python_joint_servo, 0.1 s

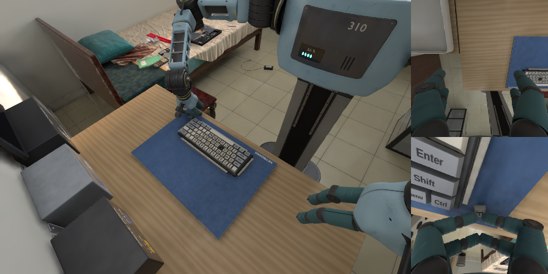R joints 90 82 -118 116 -99 79 -77, 317 -385 16, -24 -10 -97, 37 -93 0, 5, tips 19 -10 110, 19 11 110, -19 6 108, -19 -6 108. L joints 113 40 -98 82 -74 99 -48, 523 211 296, 0 0 -100, 0 -100 0, 112, tips 19 66 131, 19 -66 131, -19 -66 131, -19 66 131. Torso joints 689. Base. Camera 682 110 606, -40 -47 -79, -68 73 -9
right.servo_j([1.574, 1.434, -2.062, 2.023, -1.732, 1.387, -1.335])
right.gripper.move(0.005)
right.move_thumb(0.019, -0.010, 0.110)
right.move_index(0.019, 0.011, 0.110)
right.move_middle(-0.019, 0.006, 0.108)
right.move_ring(-0.019, -0.006, 0.108)
left.servo_j([1.973, 0.701, -1.716, 1.433, -1.283, 1.728, -0.837])
left.gripper.move(0.112)
left.move_thumb(0.019, 0.066, 0.131)
left.move_index(0.019, -0.066, 0.131)
left.move_middle(-0.019, -0.066, 0.131)
left.move_ring(-0.019, 0.066, 0.131)
torso.move(0.689)
base.move(0.000, 0.000, 0.000)

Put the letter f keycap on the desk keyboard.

right.servo_j([1.579, 1.438, -2.057, 2.029, -1.728, 1.398, -1.334])
right.gripper.move(0.000)
right.move_thumb(0.019, -0.004, 0.106)
right.move_index(0.019, 0.004, 0.105)
right.move_middle(-0.019, 0.003, 0.105)
right.move_ring(-0.019, -0.002, 0.105)
